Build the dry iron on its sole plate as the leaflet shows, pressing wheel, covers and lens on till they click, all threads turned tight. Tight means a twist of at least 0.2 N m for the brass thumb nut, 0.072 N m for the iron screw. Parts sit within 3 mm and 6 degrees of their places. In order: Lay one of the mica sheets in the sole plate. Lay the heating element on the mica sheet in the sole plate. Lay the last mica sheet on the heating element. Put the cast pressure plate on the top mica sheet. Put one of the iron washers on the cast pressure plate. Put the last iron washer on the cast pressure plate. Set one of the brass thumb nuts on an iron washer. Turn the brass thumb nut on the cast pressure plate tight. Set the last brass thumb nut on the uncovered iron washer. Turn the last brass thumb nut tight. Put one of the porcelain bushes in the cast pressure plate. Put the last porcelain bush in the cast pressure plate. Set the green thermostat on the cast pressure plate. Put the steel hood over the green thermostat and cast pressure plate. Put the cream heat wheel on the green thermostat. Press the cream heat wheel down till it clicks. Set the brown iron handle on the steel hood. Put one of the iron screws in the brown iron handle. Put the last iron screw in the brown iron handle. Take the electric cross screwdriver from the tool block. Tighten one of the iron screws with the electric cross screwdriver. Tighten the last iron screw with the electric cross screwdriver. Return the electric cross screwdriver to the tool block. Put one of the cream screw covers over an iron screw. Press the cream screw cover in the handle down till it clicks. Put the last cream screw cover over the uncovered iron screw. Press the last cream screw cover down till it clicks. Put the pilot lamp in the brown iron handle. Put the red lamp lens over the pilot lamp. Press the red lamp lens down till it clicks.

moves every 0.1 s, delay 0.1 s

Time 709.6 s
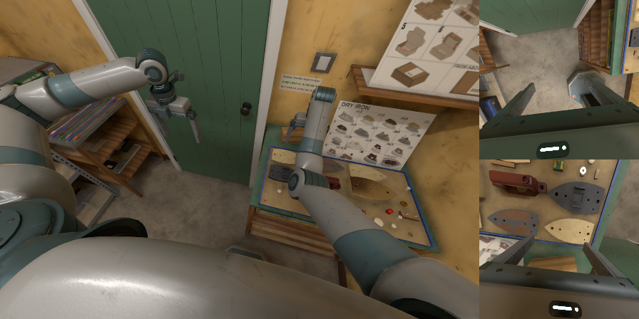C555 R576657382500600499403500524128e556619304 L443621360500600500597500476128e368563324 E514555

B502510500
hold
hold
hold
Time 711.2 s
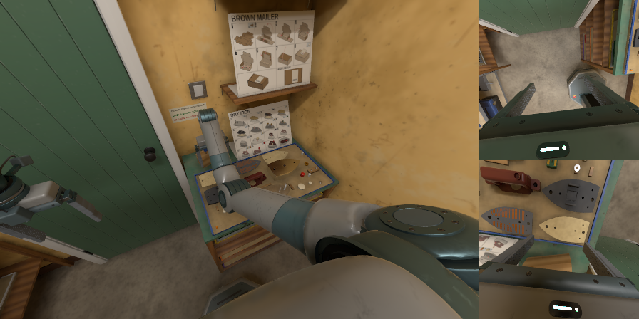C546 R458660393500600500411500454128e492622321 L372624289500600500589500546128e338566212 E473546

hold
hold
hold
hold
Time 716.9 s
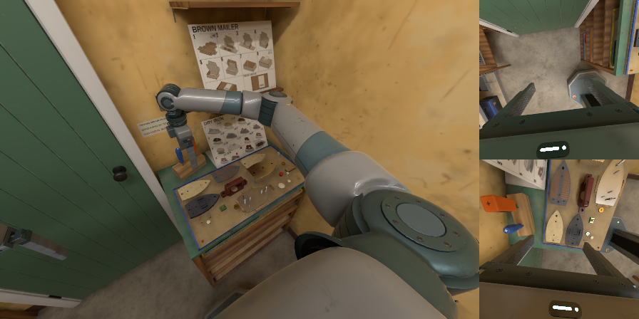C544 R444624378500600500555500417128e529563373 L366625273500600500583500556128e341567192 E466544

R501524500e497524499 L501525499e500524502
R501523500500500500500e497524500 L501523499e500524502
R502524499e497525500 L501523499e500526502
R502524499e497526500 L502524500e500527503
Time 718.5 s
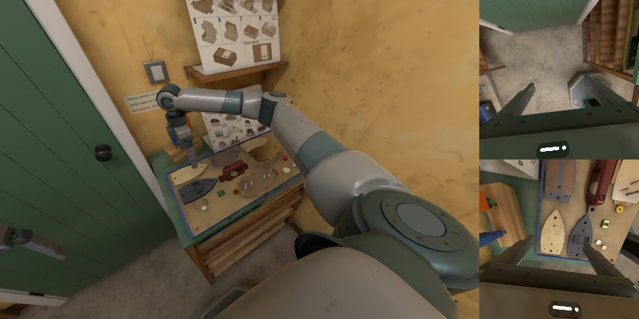C544 R444624378500600500556500417128e529564372 L366625273500600500583500556128e342567192 E466544

hold
hold
hold
R496510500500500500488
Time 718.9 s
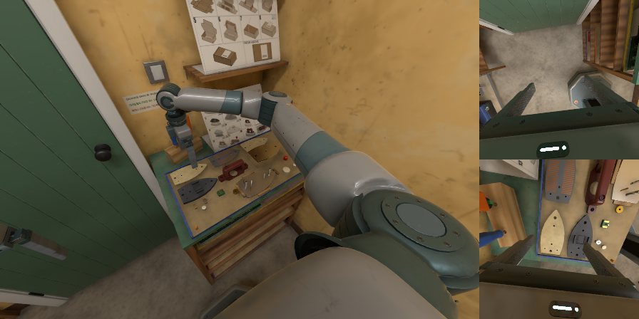C544 R444624378500600500555500417128e529564373 L366625273500600500583500556128e341567193 E466544

R490520500
R483533501
R479541502
R479543502
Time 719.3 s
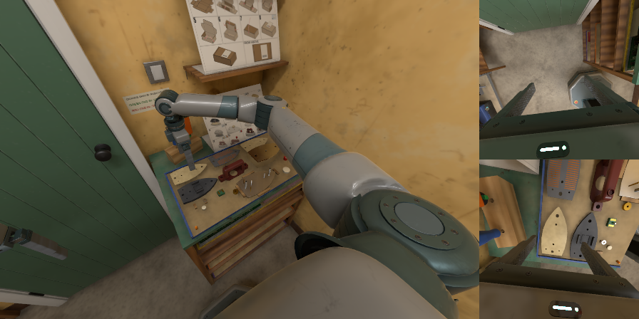C544 R440631379500600500555500417116e526567372 L366625273500600500583500556128e341567193 E466544

R483539502500501501500
R489529501
R495520500
R499511500
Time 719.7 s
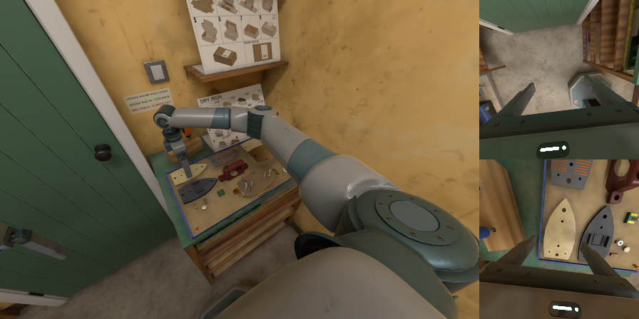C544 R434643379500600499555499416116e519574369 L366625273500600500583500556128e342567193 E466544

hold
hold
hold
R502499499
hold
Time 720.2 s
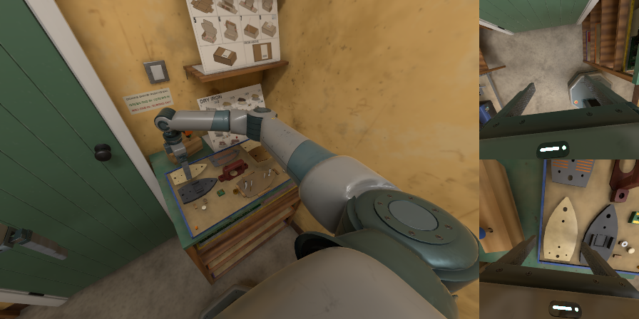C544 R434645379500600500555500416116e519576369 L366625273500600500583500556128e341567193 E466544

hold
hold
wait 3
R501506500500500500492
R501512500
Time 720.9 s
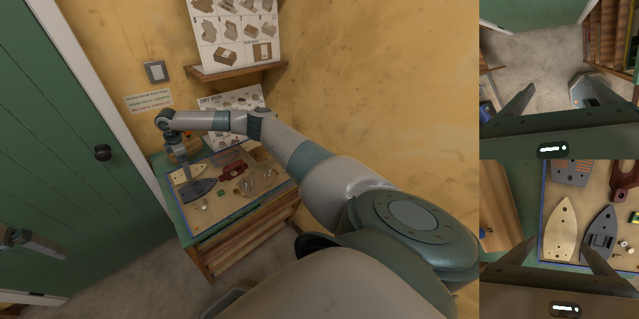C544 R434645379500600500555500416116e519576369 L366625273500600500583500556128e341567193 E466544

R502515499
R502513499
R502510499
R501508500
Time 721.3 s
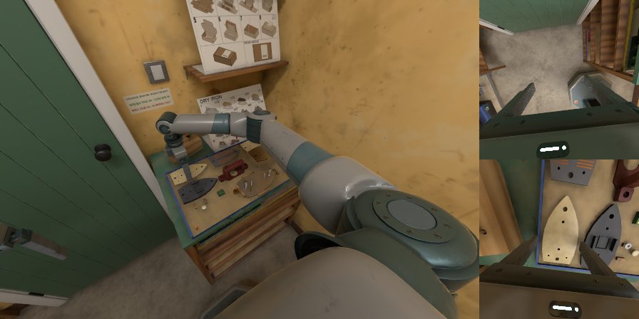C544 R434650379500600500555500416108e519578368 L366625273500600500583500556128e341567193 E466544

R501505500
hold
hold
R501501500500500500482
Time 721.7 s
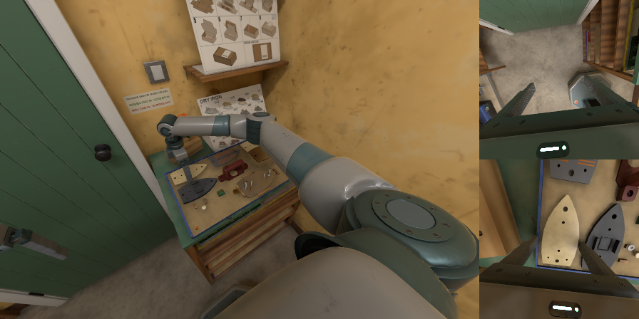C544 R434652379500600500555500416108e519579368 L366625273500600500583500556128e341567193 E466544

L501499500
hold
R502501499
hold
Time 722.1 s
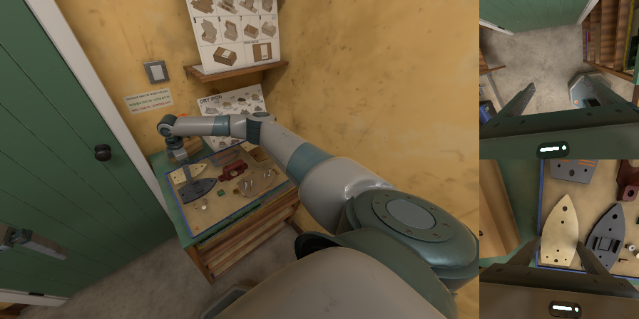C544 R434652380500600500555501416093e519579368 L366625273500600500583500556128e341567193 E466544

R502501499500500500495
Re497499500
hold
hold
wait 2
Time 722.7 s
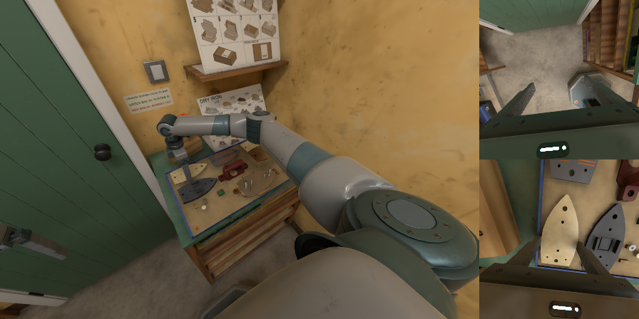C544 R434651380500600500555501416093e519578368 L366624273500600500583500556128e341567193 E466544

R502488499
R503473499
R506454500
R514444499
R533453499e528475511
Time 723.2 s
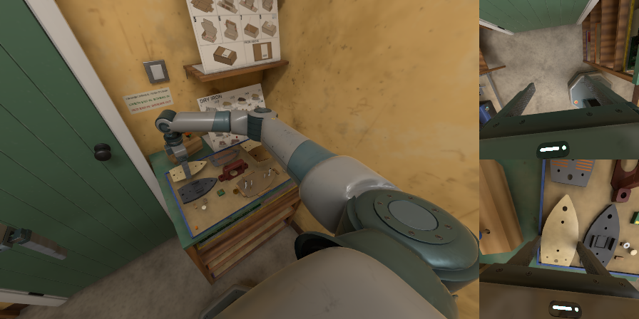C544 R434645379499600500555501416093e520575369 L366624273500600500583500556128e342567192 E466544

R552467498
R570484499499500499500
R580493498 L502498500
R585497499
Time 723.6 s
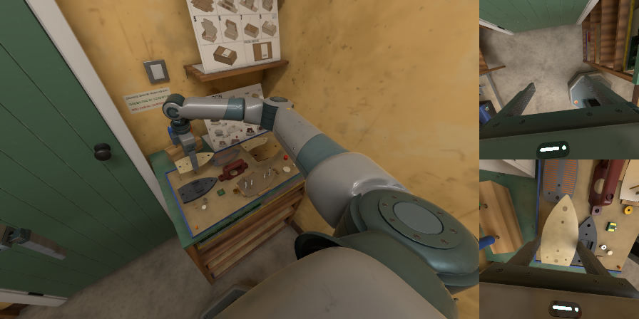C544 R448632379499600501555501416093e534568373 L366624273500600500583500556128e342567193 E466544

R587499498
R587500498
R586500497e583496487
R585500498e581494482
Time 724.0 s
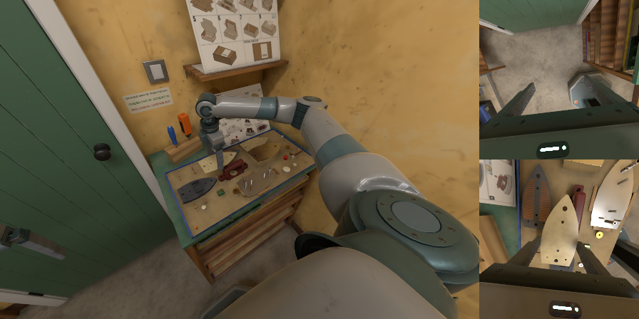C544 R475631379500600501555501416093e561568373 L366624273500600500583500556128e341567192 E466544

R581501498e574492479
R568505498
R550511498
R529514498
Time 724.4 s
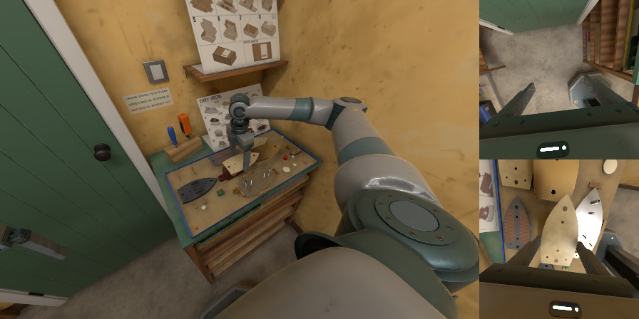C544 R502632378500600500555500416093e586566366 L366624273500600500583500556128e341567193 E466544

R514515499
R504511499
hold
hold
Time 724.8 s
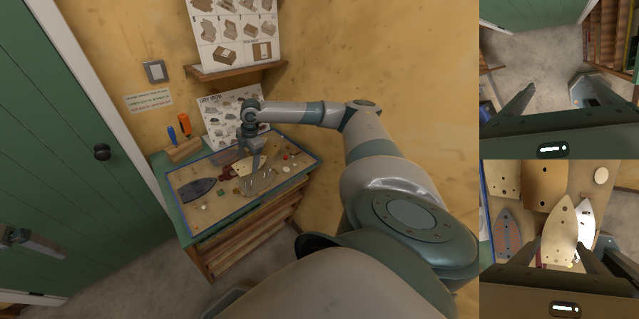C544 R509636378500600500555500416093e593567363 L366624273500600500583500556128e341567193 E466544

hold
hold
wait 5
R507502490
R513502481499499499500
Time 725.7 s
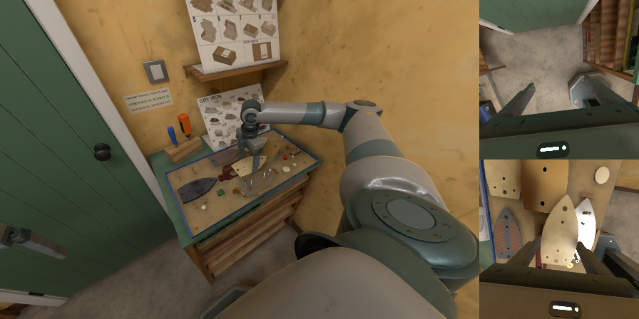C544 R509636378500600501555501416093e593567363 L366624274500600500583500556128e341567193 E466544

R519502470
R522502466
R519502470
R515505476497499498500
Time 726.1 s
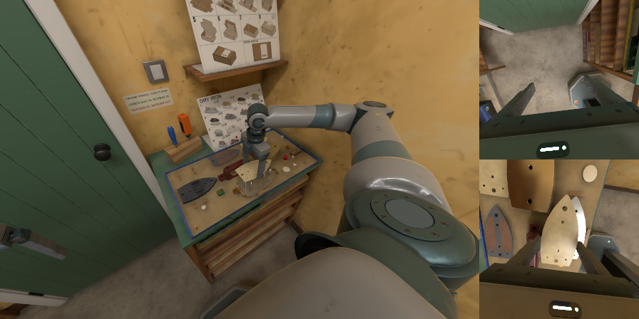C544 R515636370499600502555502417093e599566360 L366624273500600500583500556128e341567193 E466544

R508506486
R504506493
R502505497
R501504498
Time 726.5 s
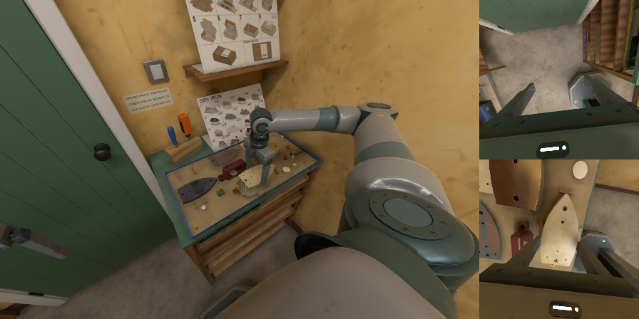C544 R517639365501600499556499417093e602567359 L366624273500600500583500556128e341567193 E466544

R500503499
R500503499
R500503499
hold
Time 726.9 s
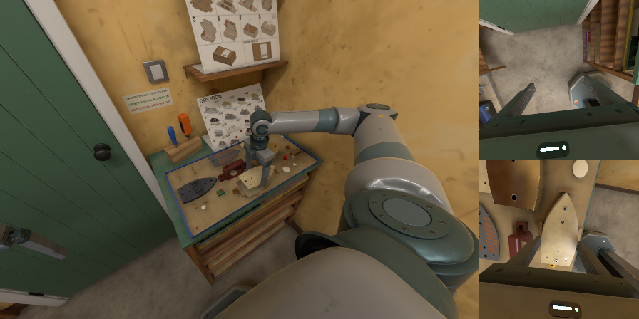C544 R517640365501600499556499417093e601567359 L366624273500600500583500556128e341567193 E466544

R501501499
hold
hold
hold
R500507499
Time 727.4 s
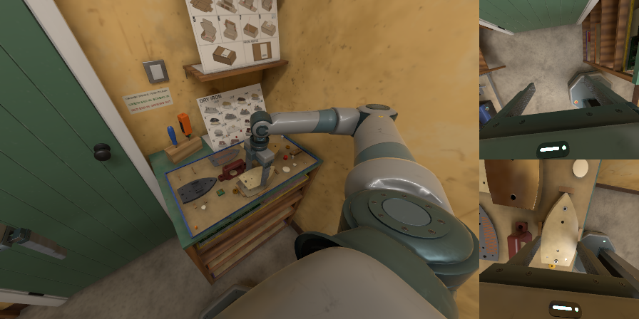C544 R517641365501600499556499417093e602568358 L366624273500600500583500556128e341567193 E466544

R500515499
R500522499
R500523499
R500520499
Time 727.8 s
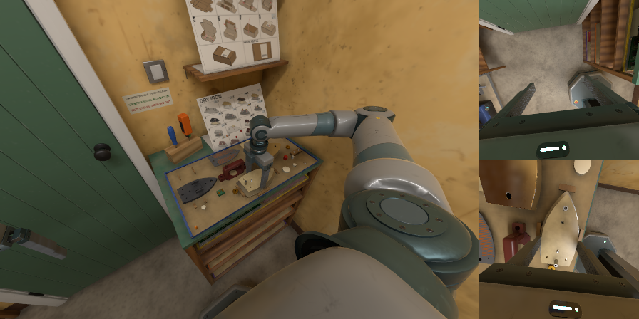C544 R517646365501600499556499417093e601569358 L366624273500600500583500556128e341567193 E466544

R501515499501500500510
R501509499501500501509
hold
R501501499500500500500
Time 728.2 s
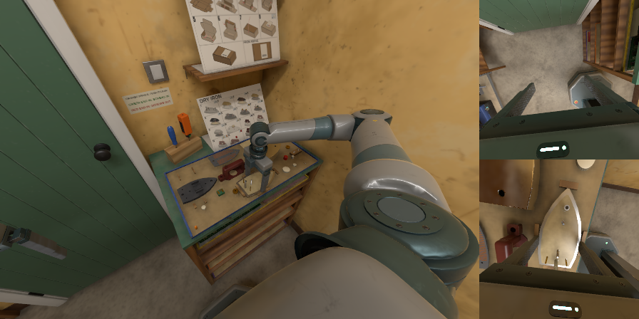C544 R517651365500600500556500417102e601572358 L366624273500600500583500556128e341567193 E466544

hold
hold
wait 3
R501487499
R500473500499500500514e500488502
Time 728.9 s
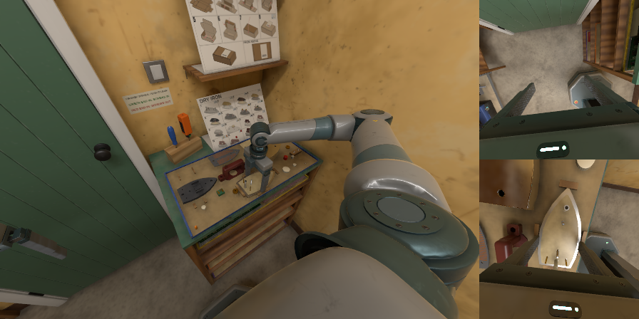C544 R517651365500600500556500417102e601572358 L366624274500600500583500556128e341567193 E466544

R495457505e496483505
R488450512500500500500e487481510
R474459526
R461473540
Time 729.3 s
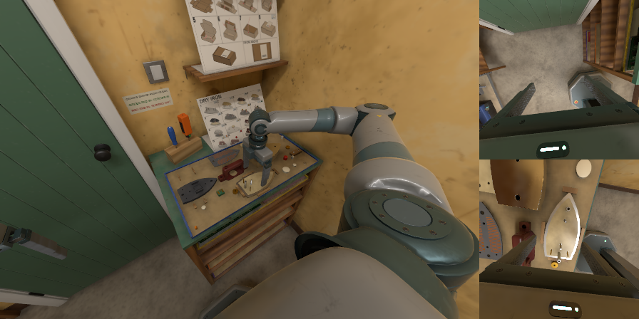C544 R515638368500600500556500417116e600567359 L366624274500600500583500556128e341567193 E466544

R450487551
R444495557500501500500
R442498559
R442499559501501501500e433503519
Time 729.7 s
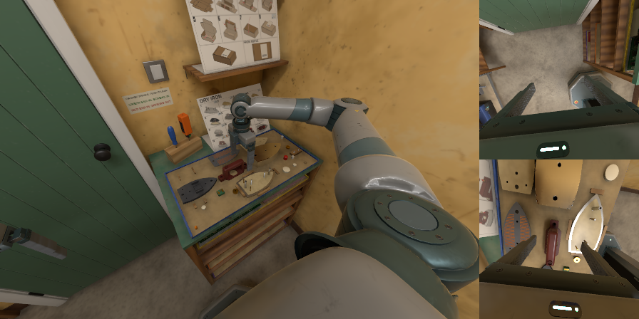C544 R499633384501600499555498417116e585567367 L366624273500600500583500556128e341567193 E466544

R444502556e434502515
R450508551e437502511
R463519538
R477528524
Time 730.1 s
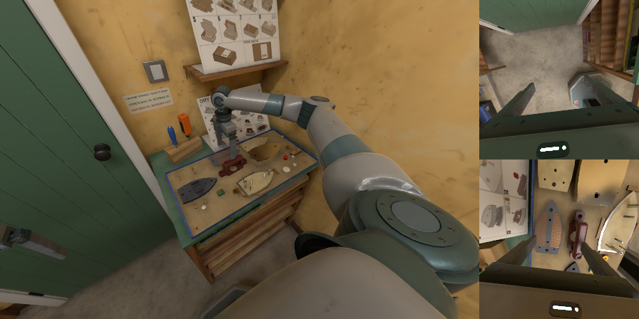C544 R481635402500600498555498417116e563568372 L366624273500600500583500556128e341567193 E466544

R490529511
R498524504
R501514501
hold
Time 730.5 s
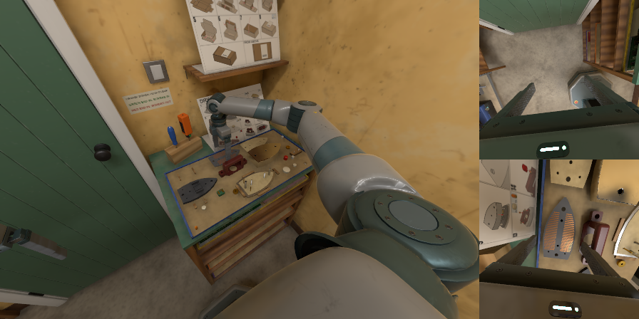C544 R477644407500600499555499417116e555572373 L366624273500600500583500556128e341567192 E466544

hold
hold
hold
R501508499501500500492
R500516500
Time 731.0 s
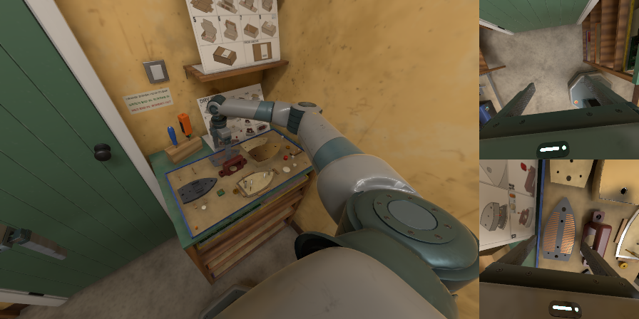C544 R477645407500600500555500416116e555573373 L366624273500600500583500556128e341567192 E466544

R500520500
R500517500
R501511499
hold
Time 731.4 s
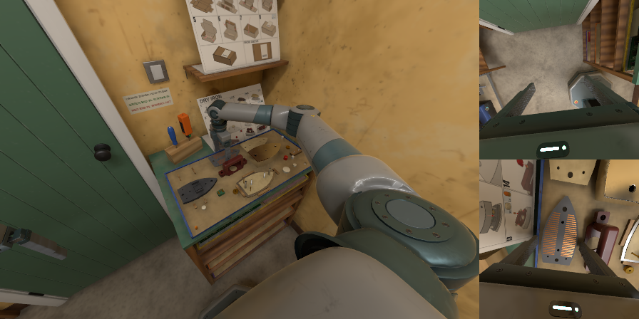C544 R477650407500600500555500416108e554575372 L366624273500600500583500556128e341567192 E466544

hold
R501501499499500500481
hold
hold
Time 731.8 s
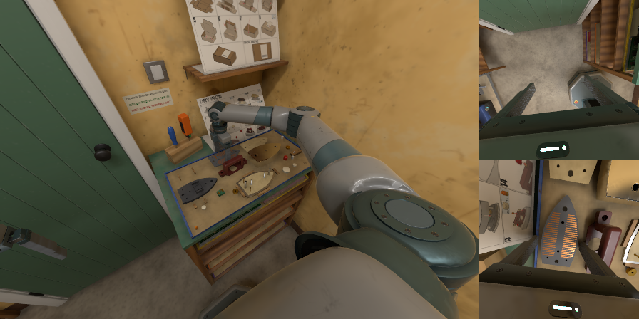C544 R477651407499600501555501416099e555576372 L366624273500600500583500556128e341567193 E466544

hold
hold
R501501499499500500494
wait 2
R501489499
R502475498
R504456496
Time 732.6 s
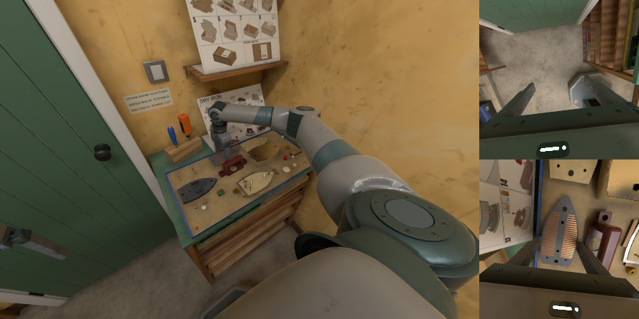C544 R477651407499600500555501416093e555576372 L366624273500600500583500556128e341567193 E466544

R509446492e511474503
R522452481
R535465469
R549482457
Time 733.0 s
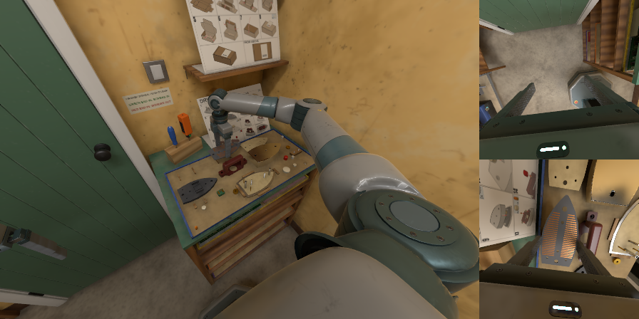C544 R479636405499600500555501416093e559569373 L366624273500600500583500556128e341567192 E466544

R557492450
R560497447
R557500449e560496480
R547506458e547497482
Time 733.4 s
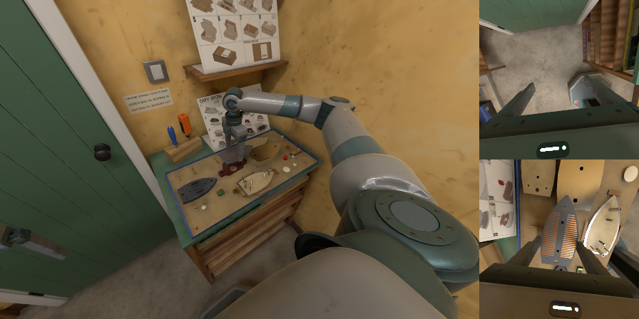C544 R496632390499600501555501416093e579567369 L366624273500600500583500556128e341567192 E466544

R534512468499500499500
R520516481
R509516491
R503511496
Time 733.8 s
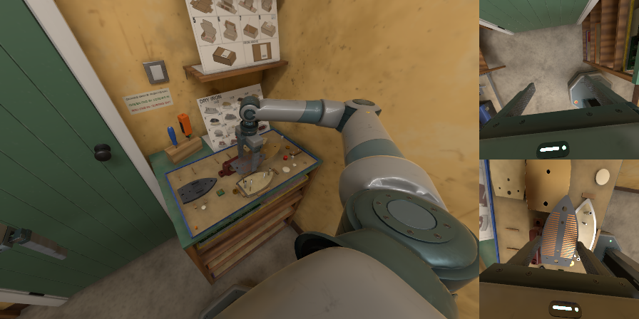C544 R508635379499600500555501416093e592567364 L366624273500600500583500556128e341567193 E466544

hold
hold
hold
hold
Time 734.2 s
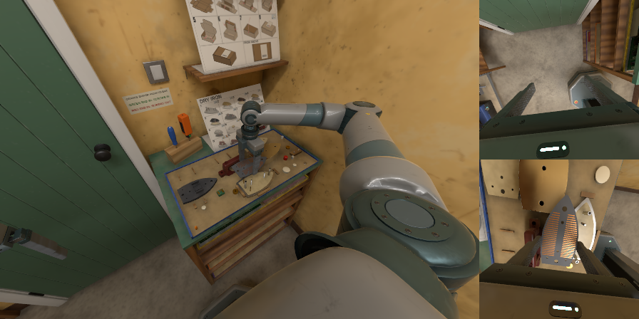C544 R509638378500600500555500416093e593568363 L366624273500600500583500556128e341567193 E466544

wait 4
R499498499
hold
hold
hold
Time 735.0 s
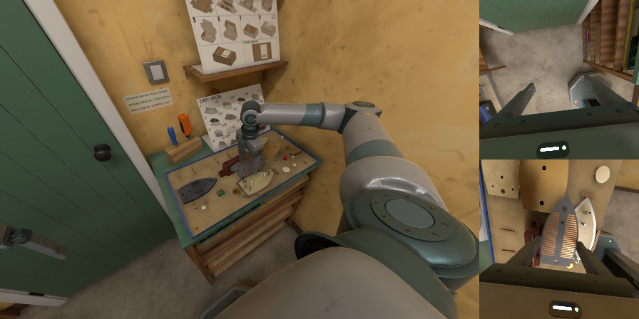C544 R509638378500600500555500416093e593568363 L366624273500600500583500556128e341567193 E466544

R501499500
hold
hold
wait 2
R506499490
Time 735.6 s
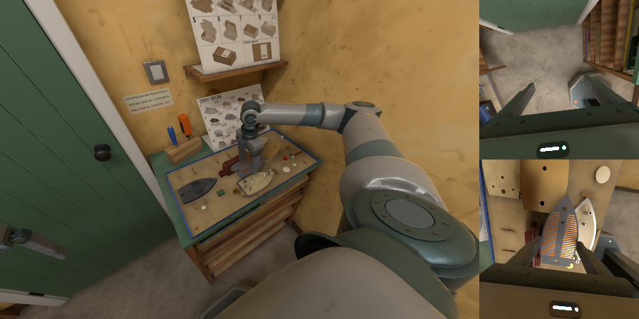C544 R509638378500600500555500416093e593568363 L366624273500600500583500556128e341567193 E466544

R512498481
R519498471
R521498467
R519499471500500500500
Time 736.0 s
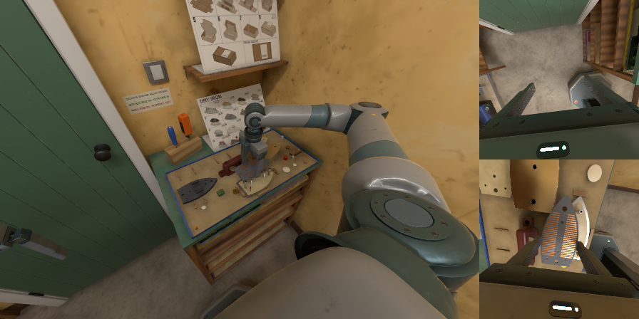C544 R513638372500600501555501416093e597567361 L366624273500600500583500556128e341567193 E466544

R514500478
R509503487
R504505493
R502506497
